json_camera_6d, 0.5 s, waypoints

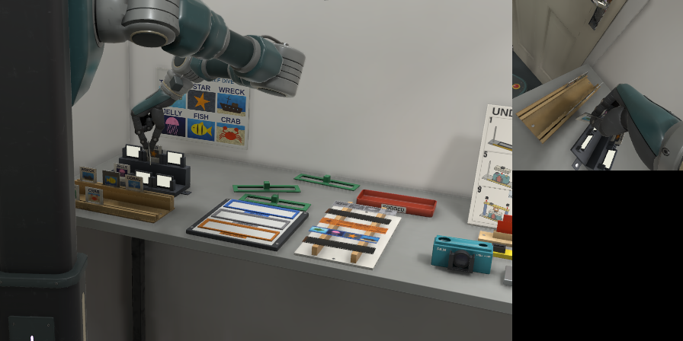R -263 -65 1782, -3 95 32, -100 -5 5, 0, tips 16 38 124, 18 51 125, 6 45 63, -10 42 56, -22 42 51. Base. Camera 651, 4 -95 -31
{"arm": {"position": [-0.263, -0.065, 1.782], "rotation": [-0.064, 0.314, -0.947, -0.998, -0.046, 0.053], "gripper": 0.000, "thumb": [0.016, 0.038, 0.124], "index": [0.018, 0.051, 0.125], "middle": [0.006, 0.045, 0.063], "ring": [-0.010, 0.042, 0.056], "little": [-0.022, 0.042, 0.051]}, "base": [0.000, 0.000, 0.000]}

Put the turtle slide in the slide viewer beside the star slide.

{"arm": {"position": [-0.279, -0.092, 1.819], "rotation": [-0.684, 0.204, -0.701, -0.728, -0.249, 0.638], "gripper": 0.000, "thumb": [0.017, 0.048, 0.121], "index": [0.019, 0.041, 0.121], "middle": [0.007, 0.044, 0.063], "ring": [-0.011, 0.043, 0.056], "little": [-0.022, 0.042, 0.051]}, "base": [0.000, 0.000, 0.000]}
